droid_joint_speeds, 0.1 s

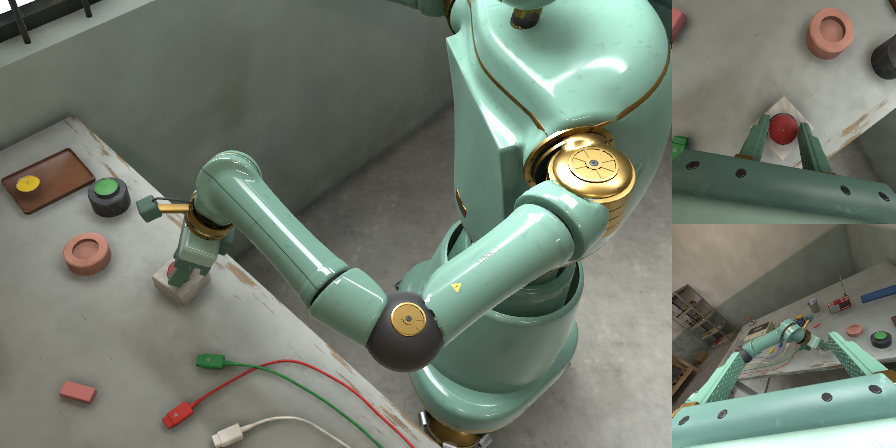R joints 93 37 -19 134 -127 94 24, 452 -87 386, 54 81 -24, 74 -59 -33, 110. L joints 97 32 -76 91 -147 96 17, 671 142 47, 43 -8 -90, -19 -98 0, 37. Torso joints 166. Camera 577 733 846, -15 -62 -77, -98 18 5

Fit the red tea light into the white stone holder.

[-0.01, 0.00, 0.00, 0.00, 0.00, 0.00, 0.00, 0.00, 0.00, 0.00, 0.00, 0.00, 0.00, 0.00, 0.00, 0.45, 0.001]
